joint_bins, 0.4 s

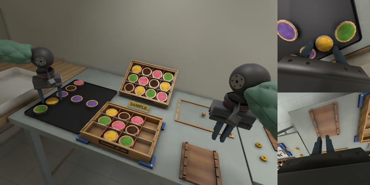R joints 92 106 -73 121 99 -106 38, 432 -675 142, 0 0 -100, 36 93 0, 14. L joints 107 26 -107 104 102 -77 97, 733 -15 30, 1 -1 -100, -40 92 -1, 65. Torso joints 454. Camera 82 -356 513, 84 -9 -53, -4 -99 11

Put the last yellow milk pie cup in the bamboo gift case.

128 128 128 128 128 128 128 33 128 128 128 128 128 128 128 136 128
